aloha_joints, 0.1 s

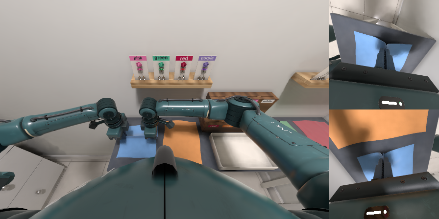R joints 68 6 -92 91 68 -87 -3, 378 58 45, 0 0 -100, -100 1 0, 3. L joints 59 53 -81 117 66 -83 -26, 377 203 46, 1 -1 -100, 100 0 1, 3. Torso joints 377. Base. Head 0 48. Camera 108 0 544, 67 0 -74, 0 -100 0
[1.031, 0.924, -1.409, 2.039, 1.154, -1.456, -0.457, 0.03, 1.193, 0.100, -1.598, 1.584, 1.193, -1.510, -0.056, 0.02, 0.377, 0.000, 0.000, 0.000, 0.000, 0.836]

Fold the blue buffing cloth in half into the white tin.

[1.064, 0.935, -1.383, 2.069, 1.196, -1.502, -0.449, 0.00, 1.221, 0.102, -1.570, 1.609, 1.222, -1.549, -0.046, 0.00, 0.377, 0.000, 0.000, 0.000, -0.001, 0.833]
